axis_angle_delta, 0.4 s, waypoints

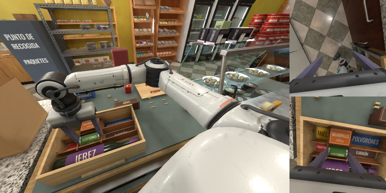R 467 -14 78, 0 0 -100, -34 -94 0, 80. L 217 466 93, 0 0 -100, 87 -50 0, 128. Base. Head -40 38. Camera 136 -55 475, 60 -51 -62, -64 -77 0

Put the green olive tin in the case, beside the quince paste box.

right position: 0.0 0.0 -0.2; gripper: 9.5
left position: 0.0 0.0 0.0
base: 0.0 0.0 0.0
